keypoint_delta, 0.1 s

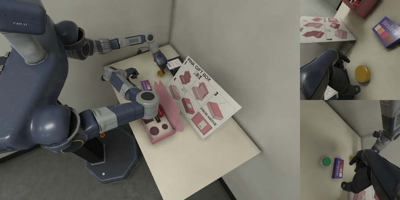R -111 802 644, 46 89 -5, 15 -3 99, 35, tips 15 12 125, 15 81 125, 6 44 74, -10 41 66, -22 39 59. L 71 862 809, 23 97 11, -44 0 90, 50, tips 15 -2 124, 15 -91 126, 6 -43 75, -10 -40 66, -22 -39 60. Base. Camera 1779, -1 85 53, 100 1 0

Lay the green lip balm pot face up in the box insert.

R483534528512494497506496507t500500500i500500500m500500500r500500500l500500500 L500500500498500504502500496t500501501i500500500m500500500r500500500l501500500
